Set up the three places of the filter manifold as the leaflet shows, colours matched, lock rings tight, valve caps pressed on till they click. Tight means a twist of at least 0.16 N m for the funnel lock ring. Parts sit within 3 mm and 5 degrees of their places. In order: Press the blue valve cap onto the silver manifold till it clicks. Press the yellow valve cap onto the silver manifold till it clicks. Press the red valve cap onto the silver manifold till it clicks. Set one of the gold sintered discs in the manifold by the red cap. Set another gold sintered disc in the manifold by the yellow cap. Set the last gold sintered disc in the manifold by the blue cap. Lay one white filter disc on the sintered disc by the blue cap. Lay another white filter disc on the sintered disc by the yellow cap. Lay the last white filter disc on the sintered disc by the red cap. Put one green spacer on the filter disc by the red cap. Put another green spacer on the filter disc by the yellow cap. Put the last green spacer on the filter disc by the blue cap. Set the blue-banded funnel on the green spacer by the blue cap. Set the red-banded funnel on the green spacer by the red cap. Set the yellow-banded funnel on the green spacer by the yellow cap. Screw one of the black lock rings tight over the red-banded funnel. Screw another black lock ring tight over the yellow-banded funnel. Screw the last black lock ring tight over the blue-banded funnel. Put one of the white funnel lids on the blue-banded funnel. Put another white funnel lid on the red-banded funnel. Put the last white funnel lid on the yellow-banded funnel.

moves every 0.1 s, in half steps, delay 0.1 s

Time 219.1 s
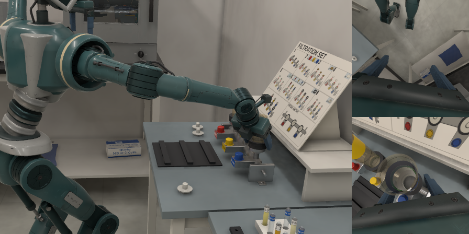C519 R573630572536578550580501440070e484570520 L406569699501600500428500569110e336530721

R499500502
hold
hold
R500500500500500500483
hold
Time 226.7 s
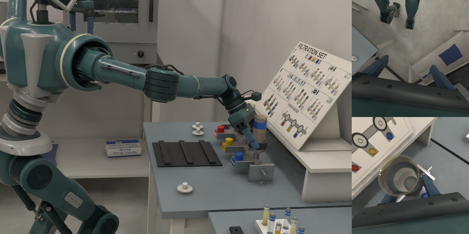C519 R573630570555579473455501410059e494574529 L406568699500600500428500569110e336530721

R498500501499504502513
hold
hold
hold
R498500499
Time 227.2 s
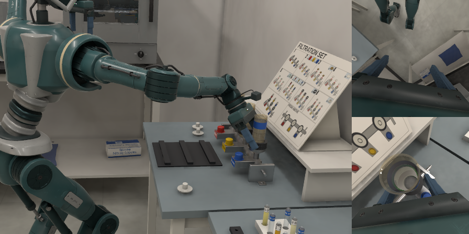C519 R573630570554579472454500411072e495574530 L406569699501600500428500569110e335530721

R490486506
R478470511
R467452516
R457440520
R455446515502496501500
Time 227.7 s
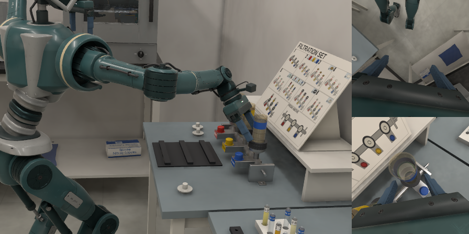C519 R566621573554579472454500411072e493572528 L406568699500600500428500569110e336530721

R452462501503492505488
R441480480505480514500e447470452
R427496462507466521477e418462436
R421510448508456525500
R419522441507452529485
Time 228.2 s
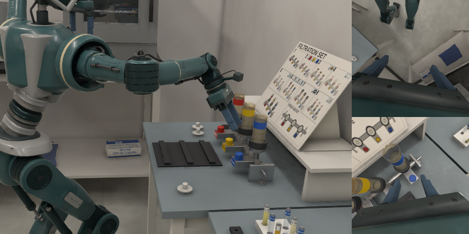C519 R549616567548587488476500403048e476563515 L406568699500600500428500569110e336530721

R421530439504452532500
R424532438502450532500e413480468
R427536435500450531500e428494476
R429542433496450530500
R431548434492450529500
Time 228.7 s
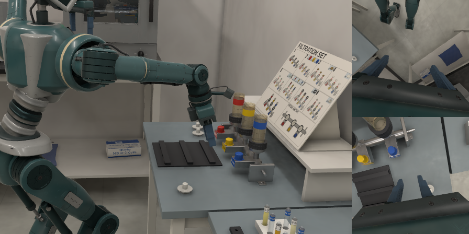C519 R529625550523597506522501402038e454557507 L406568699500600500428500569110e336530721

R433552434490452530500
R441558441489456526500e488502497
R452562448488460522500
R468554464490472514500
R484540483494488507500
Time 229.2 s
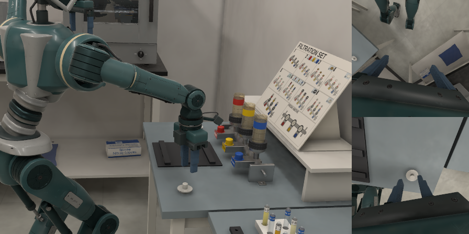C519 R515641536501600502556501417038e451557506 L406568699501600500428500569110e336530721

R493522494
R498508499500498500500
hold
R502500501500500500500
hold
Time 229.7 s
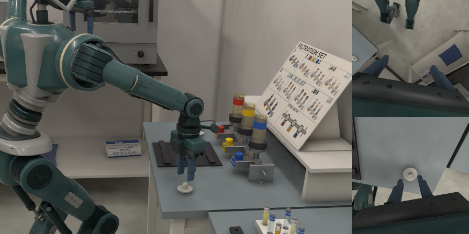C519 R514644535500600501557501418038e452557507 L406569699501600500428500569110e336530721

R500502500
R500516500
R500534500
R502538501
R502532501500500500474
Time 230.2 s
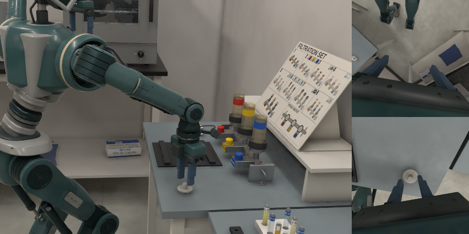C519 R514649535500600501557501418038e455558507 L406568699500600500428500569110e336530721

R499520502
R498510499
hold
hold
R502500501
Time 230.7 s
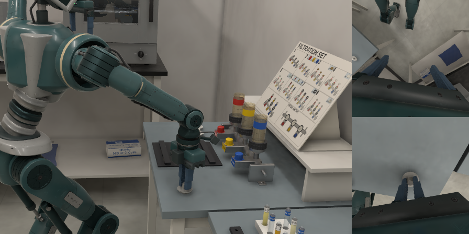C519 R514652535499600501557501418015e456558507 L406568699501600500428500569110e336530721

hold
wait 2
R500478500e486502496
R503452503500496500500
R512428508500486500500
R525414515500474500500
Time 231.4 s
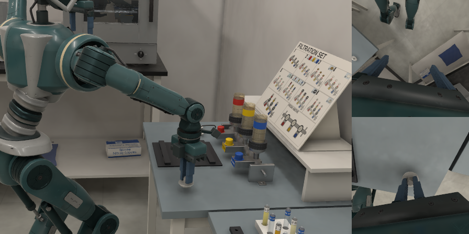C519 R516643536500600501561501421015e454557507 L406568699500600500428500569110e336530721

R537414523499468502500e514498504
R546420529499464502500e529508506
R553426533500462500500
R558430537500462500500
R562436540500462500500
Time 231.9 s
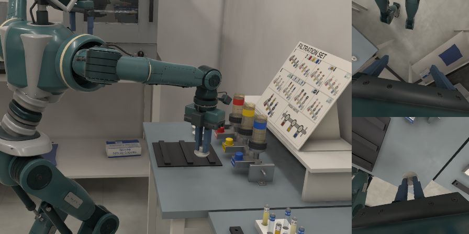C519 R528621544499600501584501445015e462558509 L406568699501600500428500569110e336530721

R566440541500462500500
R567444543500462500500
R571448544500462500500
R573452545500462500500
R575456545501462498500
